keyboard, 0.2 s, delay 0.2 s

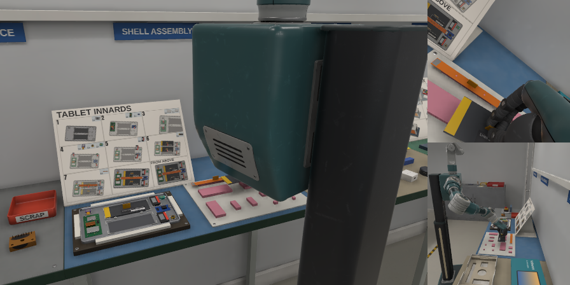R 92 466 983, 0 100 1, -36 -1 93, 0, tips 15 39 124, 24 51 125, 6 52 125, -10 41 56, -22 41 51. Base. Camera 530, 0 35 94, 100 0 0

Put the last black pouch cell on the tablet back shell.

> a39 s26
